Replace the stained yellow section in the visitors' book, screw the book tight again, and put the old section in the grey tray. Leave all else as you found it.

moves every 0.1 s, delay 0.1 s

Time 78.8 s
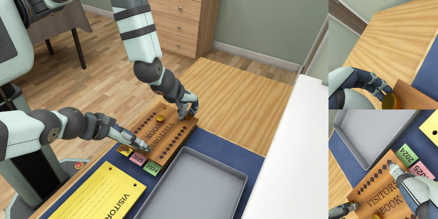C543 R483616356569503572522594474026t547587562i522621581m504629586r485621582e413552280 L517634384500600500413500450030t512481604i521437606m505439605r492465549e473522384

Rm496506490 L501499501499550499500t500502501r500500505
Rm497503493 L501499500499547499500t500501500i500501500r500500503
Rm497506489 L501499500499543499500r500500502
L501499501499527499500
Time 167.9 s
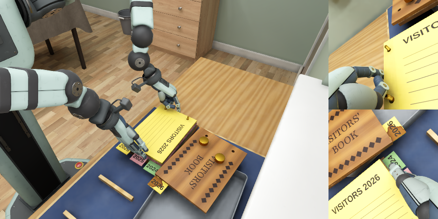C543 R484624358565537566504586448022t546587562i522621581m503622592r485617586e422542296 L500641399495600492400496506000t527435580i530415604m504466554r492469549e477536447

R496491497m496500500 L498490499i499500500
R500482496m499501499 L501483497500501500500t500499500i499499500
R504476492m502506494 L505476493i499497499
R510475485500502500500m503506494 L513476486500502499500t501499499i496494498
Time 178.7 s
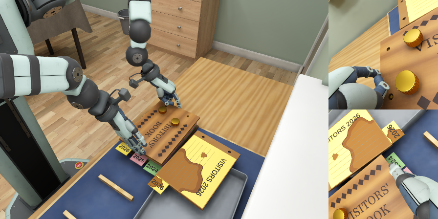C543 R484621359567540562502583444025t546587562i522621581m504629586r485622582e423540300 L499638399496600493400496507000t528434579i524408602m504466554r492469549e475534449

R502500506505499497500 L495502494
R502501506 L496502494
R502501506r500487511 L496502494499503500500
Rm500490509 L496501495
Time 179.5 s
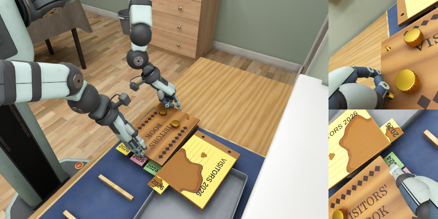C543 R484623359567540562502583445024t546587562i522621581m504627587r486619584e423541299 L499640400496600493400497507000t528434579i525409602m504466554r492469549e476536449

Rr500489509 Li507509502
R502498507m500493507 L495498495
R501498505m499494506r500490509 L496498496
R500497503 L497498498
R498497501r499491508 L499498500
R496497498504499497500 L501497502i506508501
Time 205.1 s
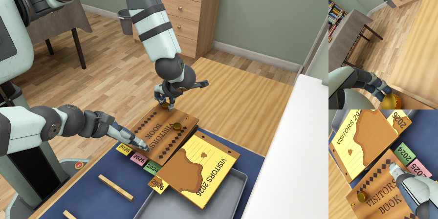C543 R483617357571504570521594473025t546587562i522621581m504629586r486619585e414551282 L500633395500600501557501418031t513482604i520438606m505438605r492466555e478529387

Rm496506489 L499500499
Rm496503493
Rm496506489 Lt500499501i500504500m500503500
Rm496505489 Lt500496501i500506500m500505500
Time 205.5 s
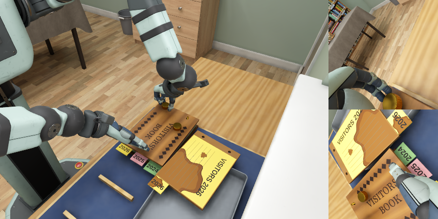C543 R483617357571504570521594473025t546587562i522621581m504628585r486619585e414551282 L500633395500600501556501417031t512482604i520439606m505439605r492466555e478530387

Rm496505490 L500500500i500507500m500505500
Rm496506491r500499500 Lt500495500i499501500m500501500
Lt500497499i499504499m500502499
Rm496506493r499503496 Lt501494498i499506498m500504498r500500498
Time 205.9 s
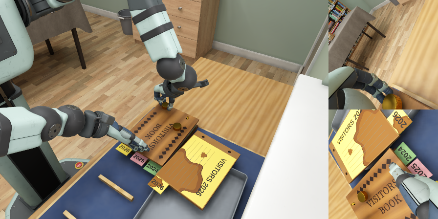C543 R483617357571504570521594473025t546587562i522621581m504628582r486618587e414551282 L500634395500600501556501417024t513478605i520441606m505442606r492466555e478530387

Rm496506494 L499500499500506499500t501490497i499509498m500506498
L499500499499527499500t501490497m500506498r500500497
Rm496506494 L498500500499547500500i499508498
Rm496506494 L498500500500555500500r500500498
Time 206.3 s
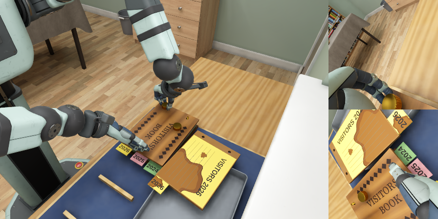C543 R483617357571504570521594473025t546587562i522621581m504629583r485619585e414551282 L500634395500600500534500406020t513476604i520442606m505443605r492466553e474526382

Rm496505494 L498500501500557500500r500500498
Rm496505494 L498500501499558500500r500500498
Rm496505494 L498501502499557500500
Rm496505495 L499501502499556500500t500490497r500500498
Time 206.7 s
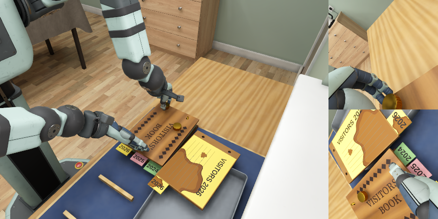C543 R483617357571504570521594474025t546587562i522621581m504628584r485619585e414551282 L499634396500600500452500412020t514476604i520442606m505444605r492466550e467520375

L499501502499554500500
L499501501499547500500
Rm496505494 L499501501499539500500t499491498r500499499e508499515
Rm496505493r500499500 L499502501499535500500
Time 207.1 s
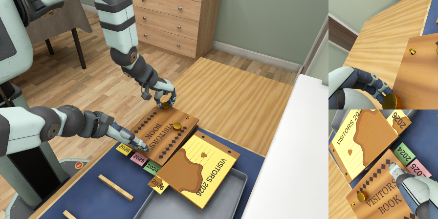C543 R483617357571504570521594473025t546587562i522621581m504628586r485619585e414551282 L499634396500600500405500468020t514476604i520442606m505444605r492466549e469519379

L499501501500533500500
Rr500503496 L499501501499531500500r500499499
Rm496505494 L500502501499530500500
Rm496506493 L500501501499527500500
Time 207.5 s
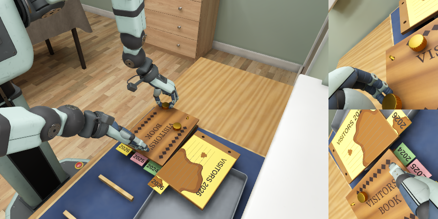C543 R483617357571504570521594473025t546587562i522621581m504628586r485618587e414551282 L500634396500600500401500516020t513476604i520442605m505443605r492465547e476517397

L500501501499517500500
L500501500
hold
Rm496504494
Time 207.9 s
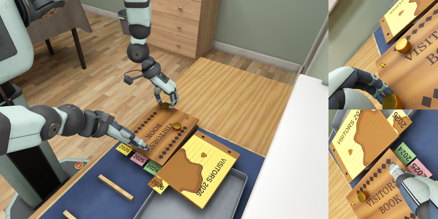C543 R483616357571504570521594473025t546587562i522621581m504629586r485619585e414551282 L500634397501600500406501535020t513476604i520443605m505444605r492464547e478518404

Lt500493498i499505499m500503499
Rm496505493 Lt500498500i500501500m500501500
Rm496506492 L499501501500496501500t500501500i500499500m500499500
L498501501501486501500
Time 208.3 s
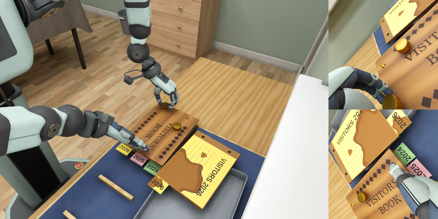C543 R483617357571504570521594473025t546587562i522621581m504628586r485619585e414551282 L500634397500600499406501535022t513477604i520442606m505443605r492464547e477517403

L498501500501476501500t500501500i500499500m500499500e491498464
L498500499501471500500t500501500m500499500
Rr500499500 L498499500501468500500t500503500i500497500m500497500
L499499500500465499500t500503500m500497500
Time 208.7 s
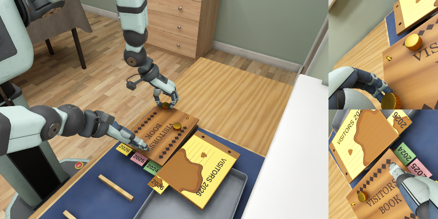C543 R483616357571504570521594473025t546587562i522621581m504629586r485619585e414551282 L499634396499600500400499501025t513478604i521440606m505441605r492464547e472518386

Rr500503496 L500499500500463499500i499498500
L500498500501459499500t500502500r500501502
L500499500501451500500t500502500i500501500r500501504
L501499499501445500500r500501505
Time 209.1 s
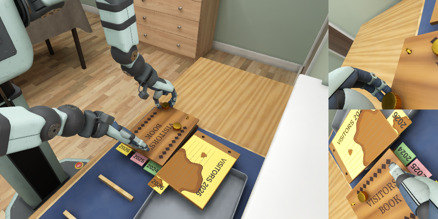C543 R483616357571504570521594473025t546587562i522621581m504629586r486619586e414551282 L499634396500600500416500446030t513481604i520438606m505438605r492465548e467520375

L501499498501443500500r500501505
L500499499501443500500t500501500r500501504
L500499499500444500500
L500499499500444500500m501500500
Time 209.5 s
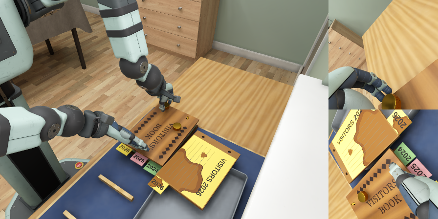C543 R483616357571504570521594474025t546587562i522621581m504629586r486619585e414551282 L500634395500600500484500401031t512482604i520439606m505438605r492466554e471523378

L500499500501443501500r500500501
L500499500501452501500
L500499501500474500500
L499500501500492500500
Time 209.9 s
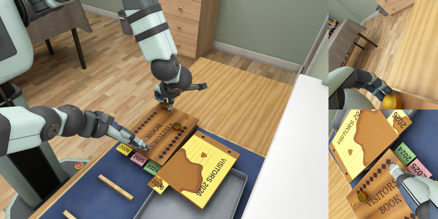C543 R483617357571504570521594473025t546587562i522621581m504629586r486619585e414551282 L500633395500600501554501416031t512483604i520438606m506438605r492466555e478529387

hold
Rr500499500
Lt500498500i500504499m500502500
Rr499503496 L499499500t500496500i500507499m500505500
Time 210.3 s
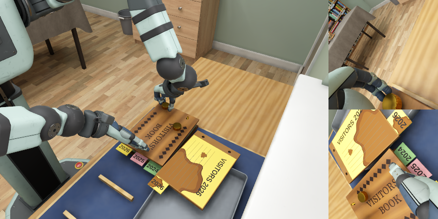C543 R483616357571504570521594473025t546587562i522621581m504629586r486618587e414551282 L500634395500600501557501418031t512483604i520439606m506438605r492466555e478530387

Li500506500
Lt500496500i499500500m500505500
Rr500503496 L500500499500501500500m500499500
Lt500497501
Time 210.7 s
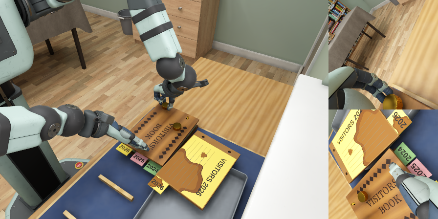C543 R483616357571504570521594473025t546587562i522621581m504629586r485619585e414551282 L500634395500600501556501417024t513478604i520441606m506441606r492466555e478530387

L499500499499509500500t500498500i500505500m499503499
L498500500499531500500t501494498i500508499m499507498r500500498
L497500501500549499500t501493497
L497500500500556499500t500492497i499507498r500500497
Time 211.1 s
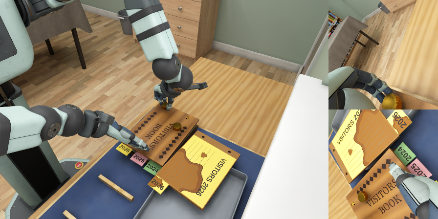C543 R483616357571504570521594473025t546587562i522621581m504629586r485619585e414551282 L500634395500600500529500404021t513477604i520442606m505443605r492466554e474526381

L498500501500556500500t500491497i499507498
L498500501499556500500t500490498r500500498
L498500502499556500500i499508498r500500498
L498501502499557500500t499492498i499507498r500500498
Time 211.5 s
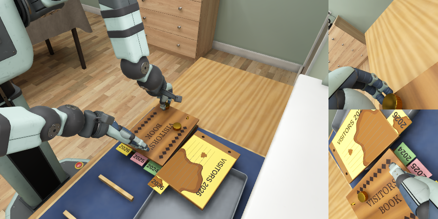C543 R483616357571504570521594474025t546587562i522621581m504629586r485619585e414551282 L499634396500600500448500414020t514476604i520442605m505444605r492466552e467520374

L499501501500553500500t499491497r500500498
L499501501499545500500r500500498
L499501501499537500500i498508498r500499498e510498518
L499501501499534500500t499491498m501505499
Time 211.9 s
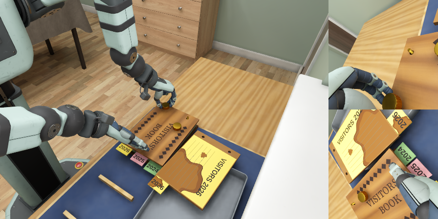C543 R483616357571504570521594473025t546587562i522621581m504629586r485619585e414551282 L499634396500600500404500471020t514476604i520442605m505443605r492466549e469519379

L499501501499532500500
L499501501499530501500r499499499
Rm496505492 L499501501499529501500
L500501500499526500500e513504540
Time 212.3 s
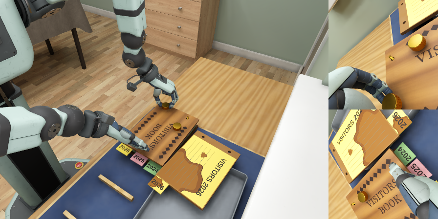C543 R483617357571504570521594473025t546587562i522621581m504629586r485619585e414551282 L500634397500600500401500517020t513476604i520442605m505443605r491465548e476517398

L500500500499516500500
L499500500
Rm496504494 Li500507499m500504499r500499499
Rm496505494 Lt499494498i500505499m500502499
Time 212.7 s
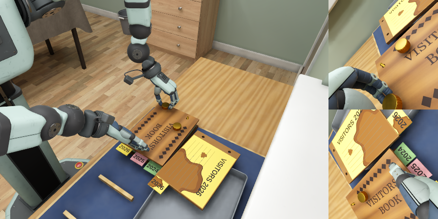C543 R483617357571504570521594473025t546587562i522621581m504628585r485619585e414551282 L500634397500600500407500536020t513476604i520443605m506444605r491465547e478518403

Rr500499500 Lt499496499i500503499
L499500500500499500500t500499500i499501500m500501500r500501501
Rr500503496 L498501500500495500500t501500500i499500500m500500501
L498501500501485500500t500501500i499499500m500499500e495498481
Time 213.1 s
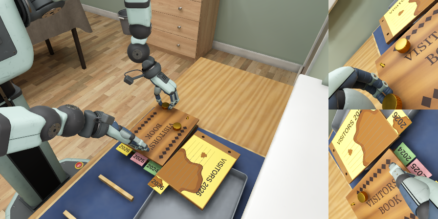C543 R483617357571504570521594473025t546587562i522621581m504629585r486617588e414551282 L500634397500600499406500534022t513477604i520442606m505443605r491464547e477518402

Rm496505494 L497500500501475501500
L498499499501471500500t500501500i500499500m500499499
Rm496505494 L498499500501469500500t500503500i500497500m500498500
L499498500501466500500t500503500m500498499
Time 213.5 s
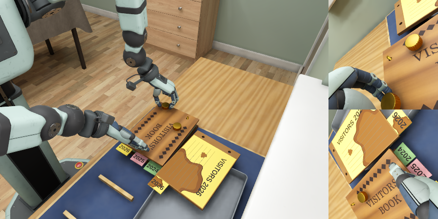C543 R483617357571504570521594473025t546587562i522621581m504628586r486619585e414551282 L499635396500600500400500500026t513478604i520439606m506440605r491465548e472518386

Rm496506493 L499498500500463499500i500498499
L500499500500460499500
Rm496506492 L501500499501453499500i500501500
Rm496506491 L501499498501446500500t500501500r500501502
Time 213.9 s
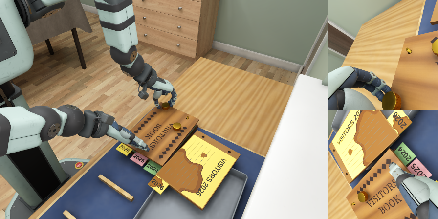C543 R483616357571504570521594473025t546587562i522621581m504629586r486619585e414551282 L499634396500600500416500446030t513481604i520437605m506438604r491465548e466520374

L500499498501443500500t500502500m500500501r500501505
L500499499501443500500
Rm496505492 L500499500500443500500r501500505
Rm496506491 L500499500500443500500
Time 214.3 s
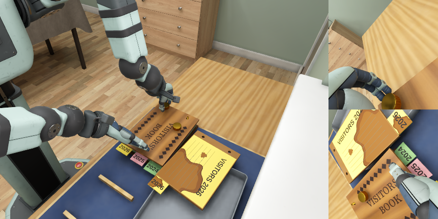C543 R483616357571504570521594474025t546587562i522621581m504629586r486619585e414551282 L500634395501600500483500401031t512482604i520438605m506438605r491466552e471523378

Rm496506492r500499500 L500499500500443501500
L500499500500452501500r500500501
Rm496506490r499503496 L500499501501473501500
hold
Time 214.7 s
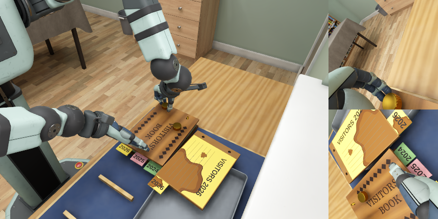C543 R483617357571504570521594473025t546587562i522621581m504629586r486617588e414551282 L500634395500600500555500416032t512482604i520438605m506438605r492466555e478529387

L499499499500500500500
Rm496505492r500503496
L499500500t500498500i500503500m500503500
Rm496506492 Lt500496501i500501500m500505500
